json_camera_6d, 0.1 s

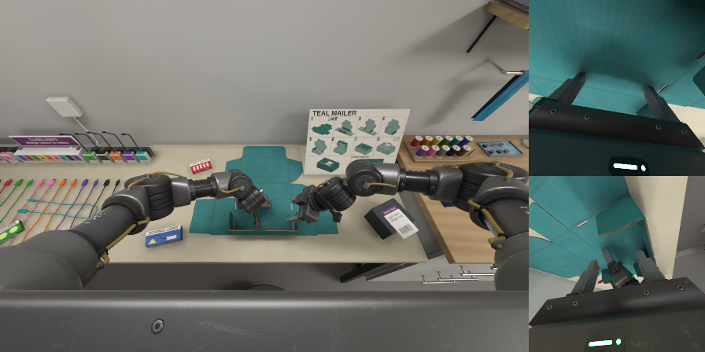R 102 123 715, -47 35 81, -27 81 -51, 66. L -42 122 852, 0 22 98, -100 0 0, 105. Base. Head 0 55. Camera 785, 0 -58 -82
{"right": {"position": [0.102, 0.123, 0.715], "rotation": [0.839, 0.462, 0.289, -0.271, 0.814, -0.514], "gripper": 0.066}, "left": {"position": [-0.042, 0.122, 0.852], "rotation": [0.003, 0.977, -0.215, -1.000, 0.003, -0.003], "gripper": 0.105}, "base": [0.000, 0.000, 0.000], "head": [0.001, 0.961]}

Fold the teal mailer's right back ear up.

{"right": {"position": [0.124, 0.099, 0.734], "rotation": [0.756, 0.630, 0.174, -0.500, 0.729, -0.468], "gripper": 0.054}, "left": {"position": [-0.042, 0.129, 0.862], "rotation": [0.003, 0.974, -0.226, -1.000, 0.002, -0.002], "gripper": 0.105}, "base": [0.000, 0.000, 0.000], "head": [0.001, 0.960]}
